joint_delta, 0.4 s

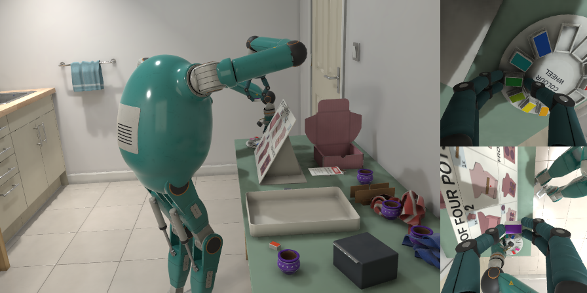R joints 100 61 -67 119 105 -96 -60, 370 -132 303, -2 -3 -100, -78 63 0, 25, tips 0 -22 145, 12 20 146, -12 20 147. L joints 96 9 -105 41 -73 61 131, 561 -32 27, 6 -1 -100, 15 99 -1, 35, tips 0 26 145, 12 -26 147, -12 -25 147. Torso joints 472. Base. Camera -893 -1449 660, 59 75 -30, 77 -63 -7

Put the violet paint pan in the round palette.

R499487496490492502501485t500510497i500492497m500492498 L545578503615504505551499t500500500i500500500m500500500 B500500500
